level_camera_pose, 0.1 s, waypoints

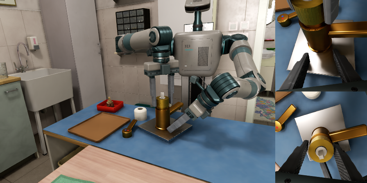R 85 272 718, 0 100 0, 96 0 30, 62. L 127 368 690, -57 73 38, 56 0 83, 57. Base. Camera 400, -2 30 96, 100 6 0
R521568430500600500596500530062 L532592422443573538556500583057 B500500500

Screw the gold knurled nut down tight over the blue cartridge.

R521568429500600500599500487058 L532596422445574539557500582058 B501500500
